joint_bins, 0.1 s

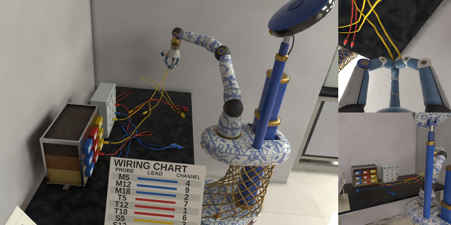R joints 90 41 62 63 142 -87 -123, 354 -474 225, 8 -11 -99, -9 -99 10, 0, tips 0 -8 132, 8 4 133, -6 5 132. Torso joints 468. Base. Camera 710 1411 990, -17 -85 -50, -99 15 7

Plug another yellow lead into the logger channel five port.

129 126 130 127 129 132 128 0 128 128 128 128 128 128 128 128 128 128 128 128 128
